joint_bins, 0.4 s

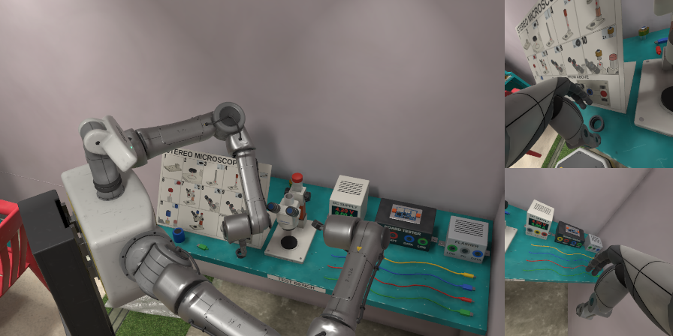R joints 41 82 -26 109 -104 69 -154, 584 -360 289, -1 1 -100, 99 17 -1, 69, tips 12 8 134, 26 94 136, 7 94 135, -11 44 71. L joints 92 19 -112 106 -99 89 14, 428 78 54, 12 -1 -99, -9 -100 0, 62, tips 12 -12 134, 25 -90 135, 6 -90 135, -11 -43 71. Torso joints 739. Base. Camera -55 -1056 1362, 34 70 -62, 87 -48 -7

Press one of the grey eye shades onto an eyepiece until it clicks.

128 128 128 128 128 128 128 171 128 128 128 128 128 128 128 128 128 128 128 128 120 122 123 119 121 124 127 122 129 123 128 128 135 128 128 133 128 128 128 128 128 128 128 128
